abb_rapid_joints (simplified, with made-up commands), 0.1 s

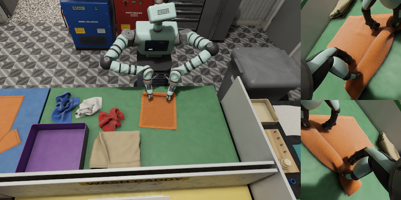R joints 91 51 -81 120 81 -92 119, 479 -64 827, -14 2 -99, 99 8 -14, 33, tips 13 16 105, 18 62 106, 3 62 105. L joints 119 52 -116 118 73 -52 104, 495 80 826, -15 1 -99, -94 30 14, 32, tips 12 -17 104, 18 -62 105, 3 -62 105. Torso joints 162. Base. Camera 1321 -165 1953, -58 7 -81, 6 100 5
T_ROB_R: MoveAbsJ [91.3,51.0,-81.4,120.3,80.8,-92.2,118.8], v10, fine, tool0;
T_ROB_R: g_MoveTo 33.2;
T_ROB_R: Set_thumb [12.6,16.0,104.6];
T_ROB_R: Set_index [18.2,61.8,105.6];
T_ROB_R: Set_middle [3.2,61.8,105.4];
T_ROB_L: MoveAbsJ [118.8,52.1,-116.0,117.6,73.2,-51.8,103.8], v10, fine, tool0;
T_ROB_L: g_MoveTo 32.5;
T_ROB_L: Set_thumb [12.4,-17.1,104.3];
T_ROB_L: Set_index [17.9,-62.1,105.4];
T_ROB_L: Set_middle [2.9,-62.1,105.3];
Set_torso [161.8];
Set_base [0.0,0.0,0.0];

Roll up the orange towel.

T_ROB_R: MoveAbsJ [91.7,51.1,-81.5,121.0,80.3,-92.9,119.6], v30, fine, tool0;
T_ROB_R: g_MoveTo 34.5;
T_ROB_R: Set_thumb [12.6,15.2,104.6];
T_ROB_R: Set_index [18.1,62.3,105.6];
T_ROB_R: Set_middle [3.2,62.3,105.4];
T_ROB_L: MoveAbsJ [118.6,52.6,-115.4,118.3,72.0,-52.8,105.0], v30, fine, tool0;
T_ROB_L: g_MoveTo 33.7;
T_ROB_L: Set_thumb [12.5,-16.3,104.3];
T_ROB_L: Set_index [17.9,-62.7,105.4];
T_ROB_L: Set_middle [3.0,-62.7,105.3];
Set_torso [160.1];
Set_base [-0.1,-0.2,0.0];
